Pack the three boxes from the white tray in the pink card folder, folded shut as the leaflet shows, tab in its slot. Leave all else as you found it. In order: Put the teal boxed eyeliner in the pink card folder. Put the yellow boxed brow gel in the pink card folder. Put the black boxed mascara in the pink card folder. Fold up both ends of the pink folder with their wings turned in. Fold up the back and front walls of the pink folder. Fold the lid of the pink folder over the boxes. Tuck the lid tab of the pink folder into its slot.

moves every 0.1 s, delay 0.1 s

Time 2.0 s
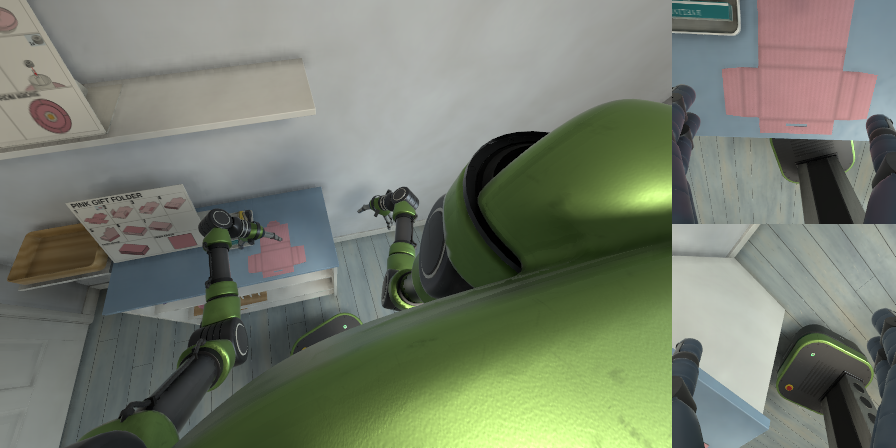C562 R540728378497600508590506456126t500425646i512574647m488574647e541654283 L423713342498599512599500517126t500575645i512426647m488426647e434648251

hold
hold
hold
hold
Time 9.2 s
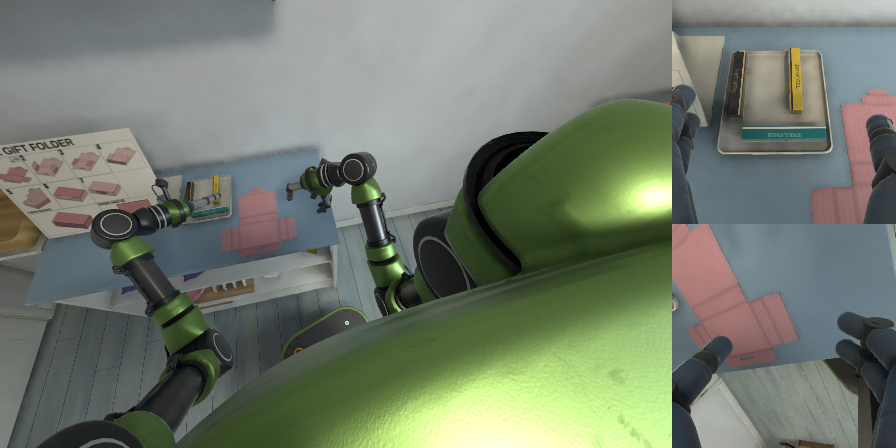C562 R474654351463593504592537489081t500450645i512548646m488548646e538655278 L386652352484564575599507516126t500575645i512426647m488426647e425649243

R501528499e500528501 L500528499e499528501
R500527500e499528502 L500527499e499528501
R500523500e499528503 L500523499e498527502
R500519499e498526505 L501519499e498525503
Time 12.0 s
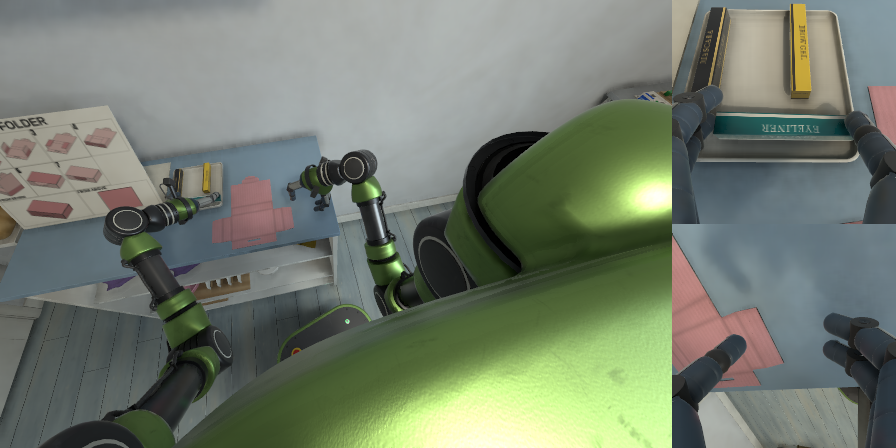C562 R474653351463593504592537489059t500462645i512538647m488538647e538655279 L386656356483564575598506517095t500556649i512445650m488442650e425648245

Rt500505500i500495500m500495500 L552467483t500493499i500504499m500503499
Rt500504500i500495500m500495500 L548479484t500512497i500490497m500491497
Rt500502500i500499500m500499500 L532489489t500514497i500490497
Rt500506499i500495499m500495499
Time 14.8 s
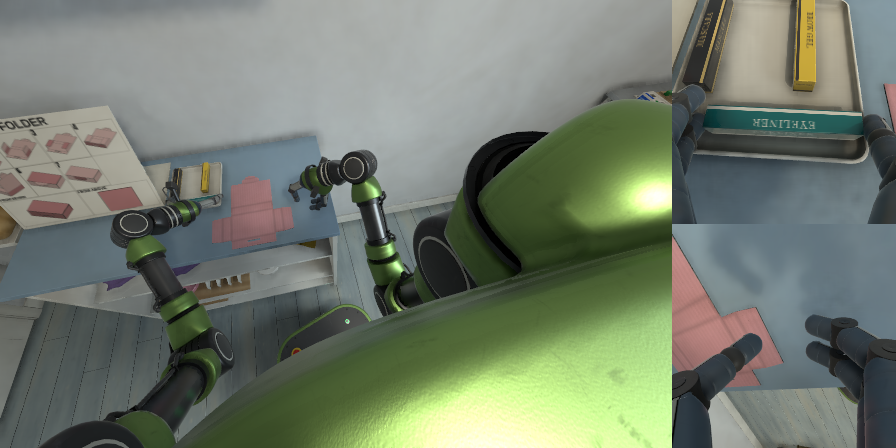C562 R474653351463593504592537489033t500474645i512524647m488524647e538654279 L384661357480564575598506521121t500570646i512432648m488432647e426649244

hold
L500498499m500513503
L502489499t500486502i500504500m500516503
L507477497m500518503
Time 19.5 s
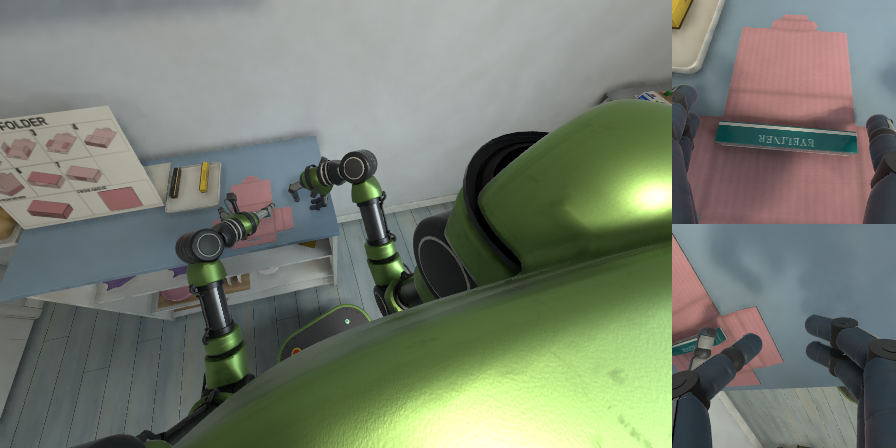C562 R474653351463593504592537489033t500474645i512524647m488524647e538655279 L428656345477565573597506525126t500575646i512427647m488426647e443654223

L480477519497478495500
L477481522497476495500
L475483524497476495500
L472485526498476495500
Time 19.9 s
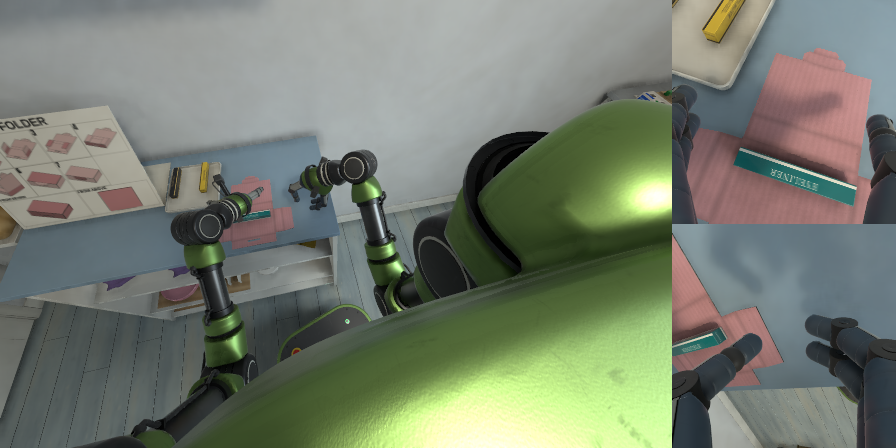C562 R474653351463593504592537489033t500474645i512524647m488524647e538655279 L421649351464569563588503548126t500575646i512427647m488426646e441653233

L471487527498476495500
L469490528497476495500
L468492529497476495500
L468494529497476495500
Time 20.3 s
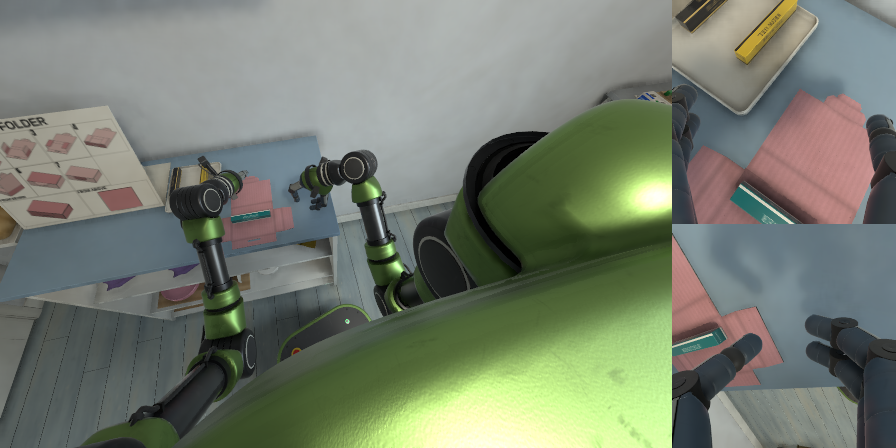C562 R474653351463593504592537489033t500474645i512524647m488524647e538655279 L409645361452574547570500572126t500575646i512427647m488426646e438649250

L468495529497476496500
L468497528497476496500
L469499528497476496500
L470501527497476495500
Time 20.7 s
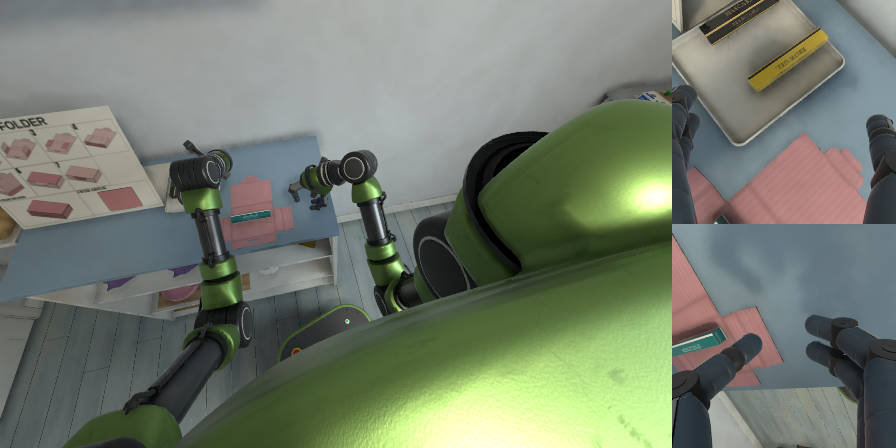C562 R474653351463593504592537489033t500474645i512524647m488524647e538654279 L398644370445578530548500588126t500575646i512427647m488426646e436642263

L472503525497476495500
L474504522498476495500
L477505520498477496500
L480507517498477496500
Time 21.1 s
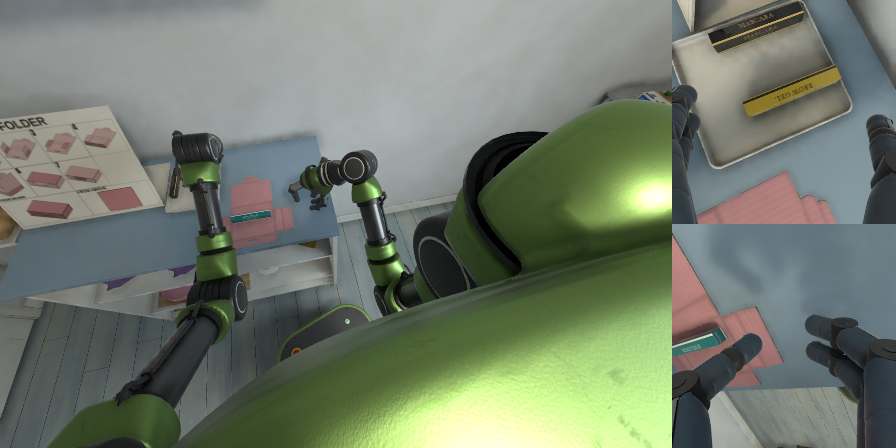C562 R474653350463593504592537489033t500474645i512524647m488524647e538654279 L390646377444582514525500597126t500575646i512427647m488426646e434636273

L483509515497477495500
L488510511497476495500
L491510508497478496500
L496507504498484497500
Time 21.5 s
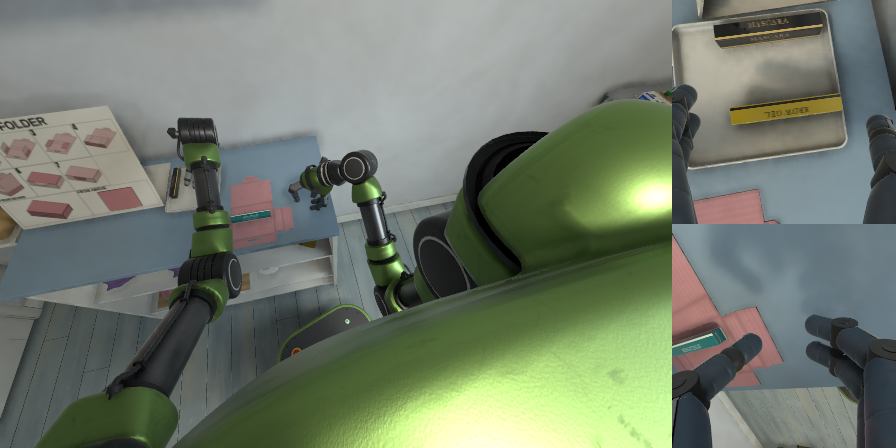C562 R474653350463593504592537489033t500474645i512524647m488524647e538654278 L385649381447585497499503600126t500575646i512427647m488426646e431626283

L498503501
hold
L500499498501499500500
hold
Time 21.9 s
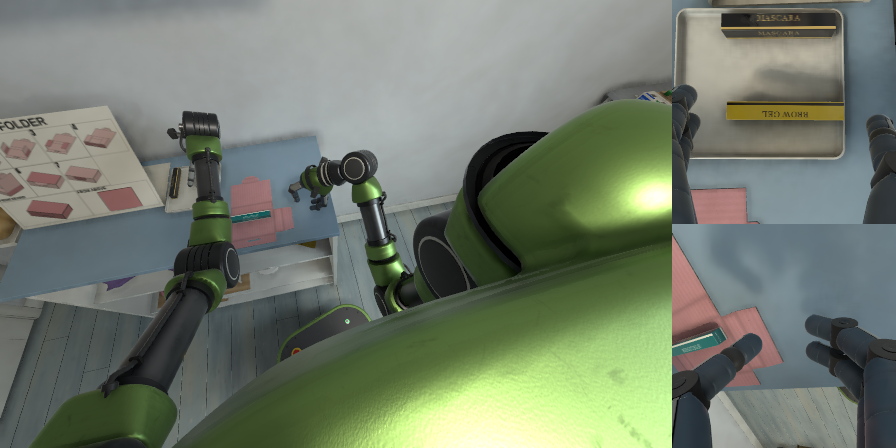C562 R474653350463593504592537489033t500474645i512524647m488524647e538654278 L384650382449586490489505599126t500575646i512427647m488426646e431622287

hold
hold
L496511498
L492522498
L490529497
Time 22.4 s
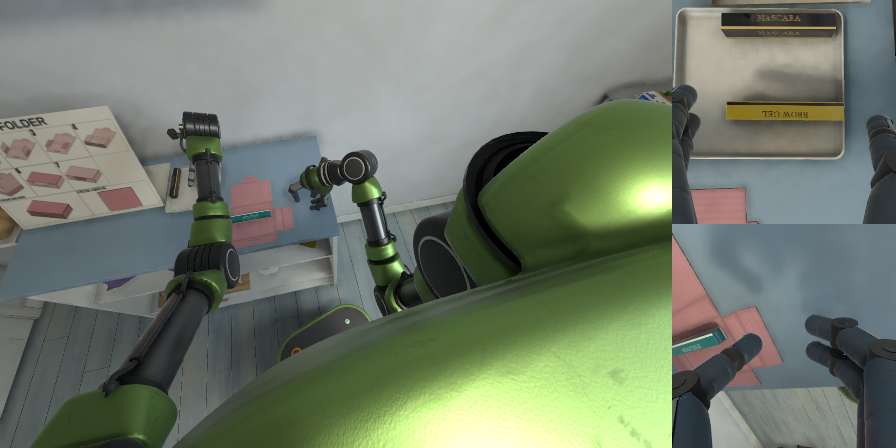C562 R474653350463593504592537489033t500474645i512524647m488524647e538654278 L384652382449586491488504599126t500575646i512427647m488426646e431622287

L491527497500501500500
L495521496
L498514495
L500507495500500500500
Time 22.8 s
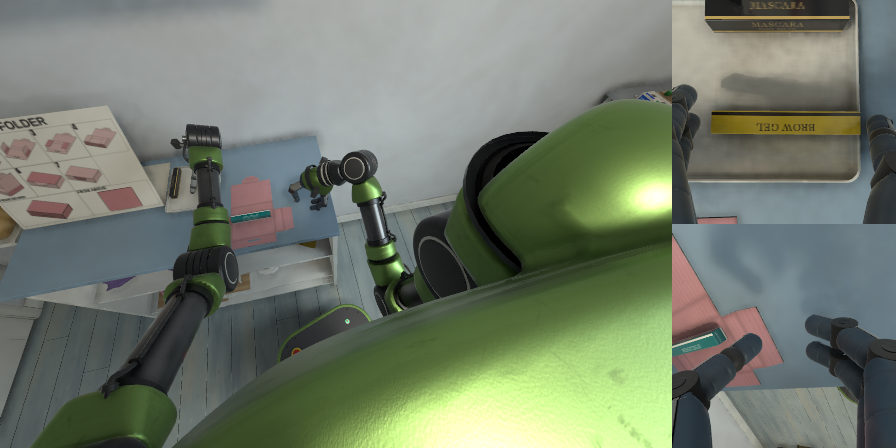C562 R474653350463593504592537489033t500474645i512524647m488524647e538654278 L381660381449586490489505599126t500575646i512427647m488426646e430624285

hold
Lt500499500
Li500503499m500505500
Li500511499m500512500
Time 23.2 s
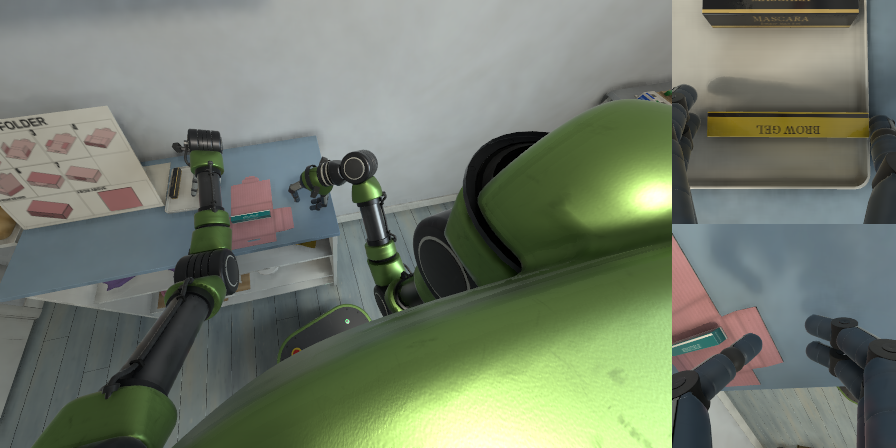C562 R474653350463593504592537489033t500474645i512524647m488524647e538655279 L381662380449586491489504599126t500577645i512428647m488427647e430625284

Lt500495502i500501501m500502501
Lt500492503i500499501m500500501
Lt500492503i500499501m500499501
Lt500491502i500504501m500504501
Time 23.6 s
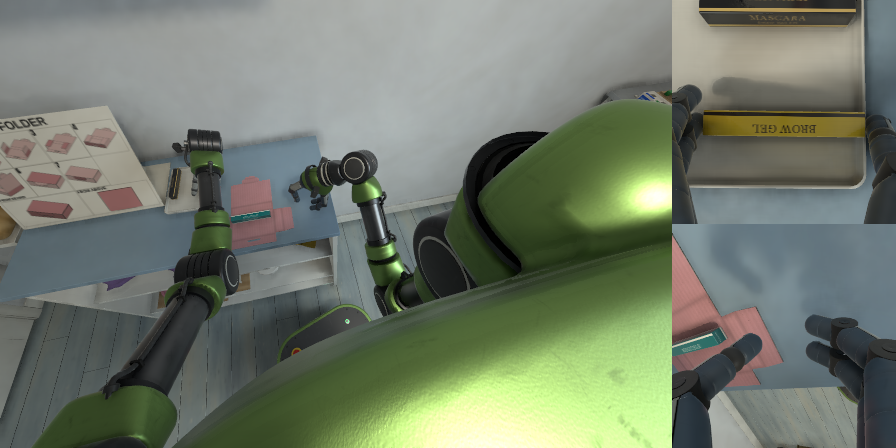C562 R474653350463593504592537489033t500474645i512524647m488524647e538654279 L381662380449586491489504599125t500573646i512430648m488431648e430625284

Lt500493501i500504501
Lt500493501i500504500m500505501
L500498499i500503500m500507501
L502489498t500494501i500503500m500509502
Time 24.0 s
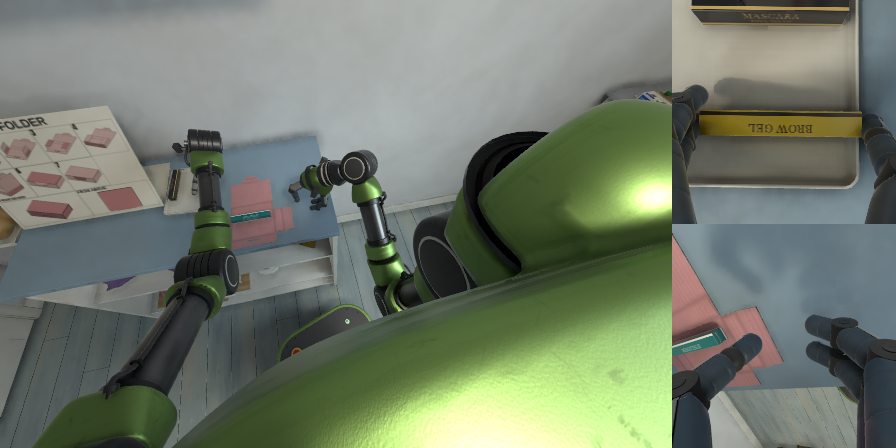C562 R474653350463593504592537489033t500474645i512524647m488524647e538654278 L381662380449586490489505599118t500568647i512435649m488431647e430625284

L505479496500501500500t500492502i500503501m500511503
L512470491500506500500t500491502i500504501m500511503
L518468486500511500500t500491502i500504501m500512503
L522470481500517500500t500490502i500504501m500513503
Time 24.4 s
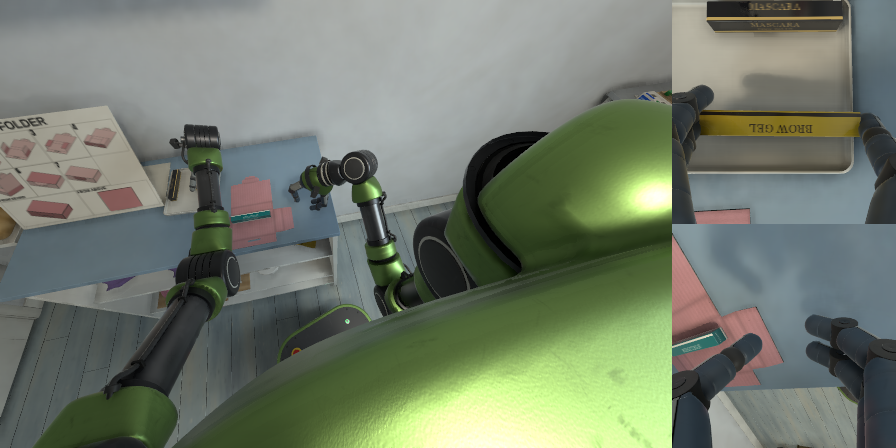C562 R474653350463593504592537489033t500474645i512524647m488524647e538654278 L383656379449586492492505600114t500566647i512439649m488431647e431625284

L525474478500522500500t500489502i500504500m500515503
L527479475500524500500t500489502i500504500m500516503
L529482473500525500500t500488502i500504500m500518503
L531486470499525500500
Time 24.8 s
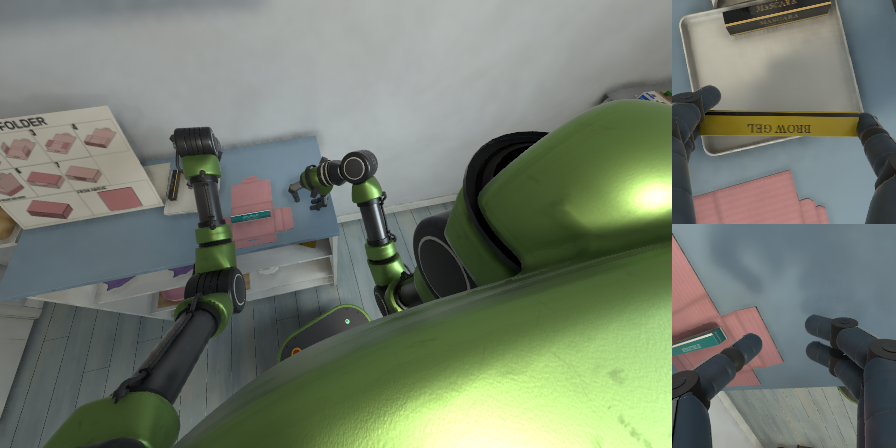C562 R474653350463593504592537489033t500474645i512524647m488524647e538654279 L392648373449586505516504599110t500565647i512444650m488431647e433633276

L533489468499525500500t500487502i500503500m500520503
L535492467499526500500
L535494466500526500500
L535497466500525499500
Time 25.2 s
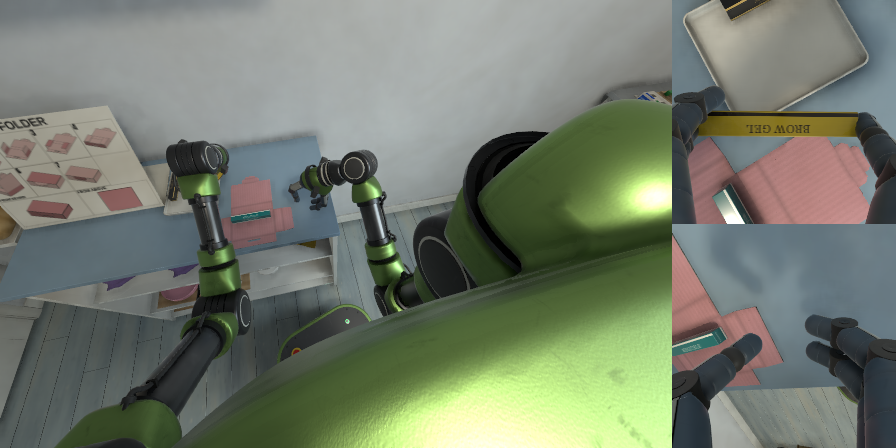C562 R474653350463593504592537489033t500474645i512524647m488524647e538654279 L402644363452585519543505590107t500563647i512447650m488431646e435640266

L535499465499525499500i500502500m500522504
L534502466499525500500
L534504467499525500500
L532506468500525500500
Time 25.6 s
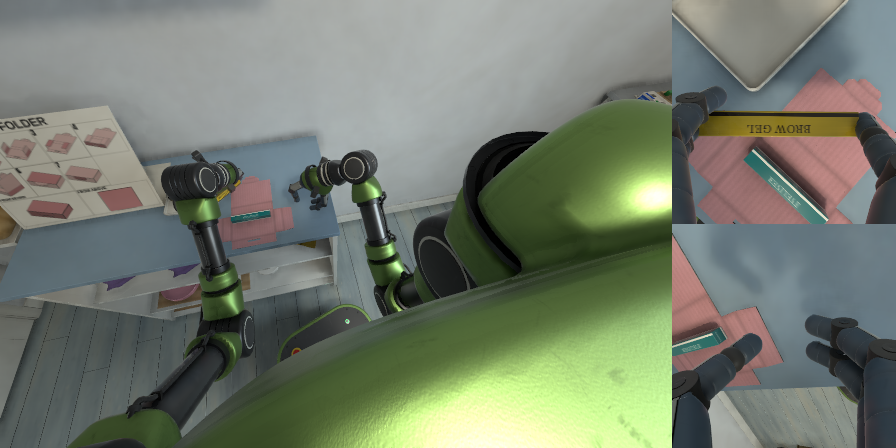C562 R474653351463593504592537489033t500474645i512524647m488524647e538655279 L414644353459585531567505574106t500563647i512448649m488431646e438646256

L530507470500526499500
L527509473499526499500
L524511475499526499500
L521513479499525499500
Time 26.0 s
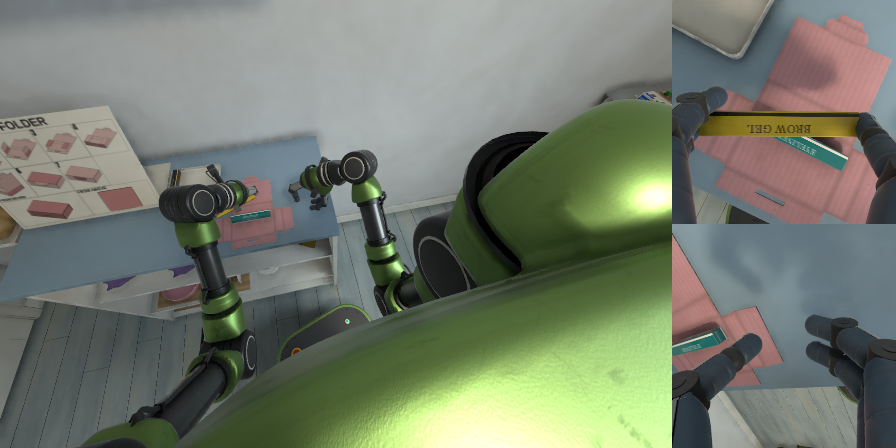C562 R474653351463593504592537489033t500474645i512524647m488524647e538655279 L424646344469586542585505552106t500564647i512449649m488431646e439650246

L517514482500525500500t500487501m500523503
L512515487500525500500
L508516490500524500500
L505511494500517499500
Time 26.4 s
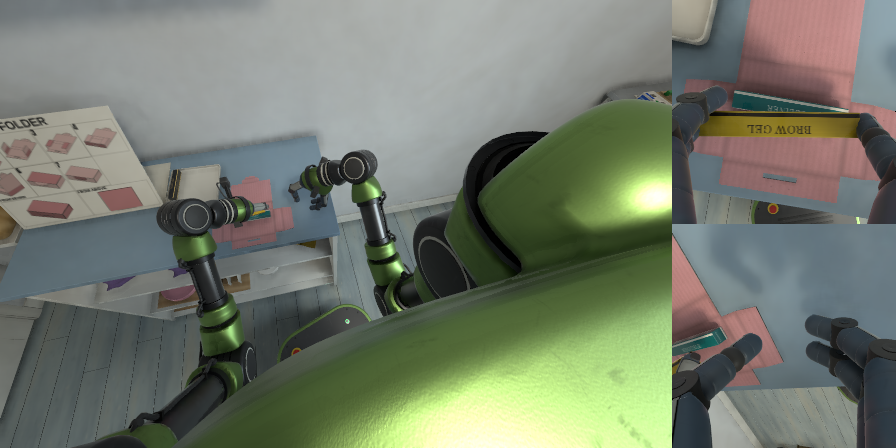C562 R474653351463593504592537489033t500474645i512524647m488524647e538655279 L430652339484586549597505523106t500564646i512449649m488431646e439652239

L503506497500510499500t500488502m500519503
L501502498t500489502i500499499m500518503
Lt500490502i500498499
Lt500491502m500517504
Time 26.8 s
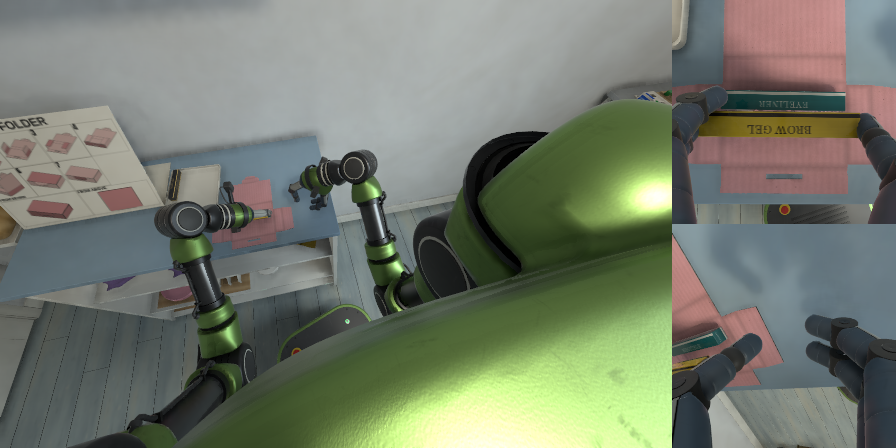C562 R474653351463593504592537489033t500474645i512524647m488524647e538655279 L431653338489586550599504514107t500564646i512448649m488432646e439652238

Lt500492502i500497500m500516504
L501505499t500494501i500496499m500515503
L502515500500499500500i500497500
L503523500t500491502i500499500m500519503
L502525500t500489502i500501500
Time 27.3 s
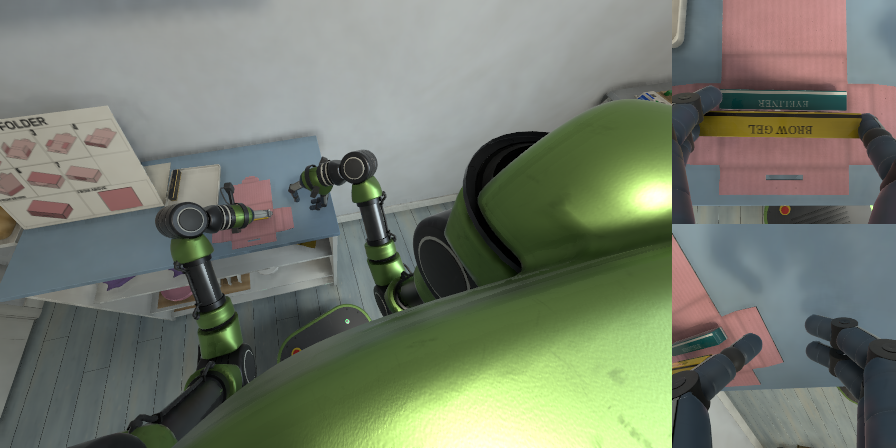C562 R474653351463593504592537489033t500474645i512524647m488524647e538655279 L431655338489586550599504515110t500565645i512444648m488432646e439652237

L502520499t500495501i500501500m500509502
L501513499t500499500m500499500
Lt500502500i500498500m500498500
Lt500503500i500498501m500497500
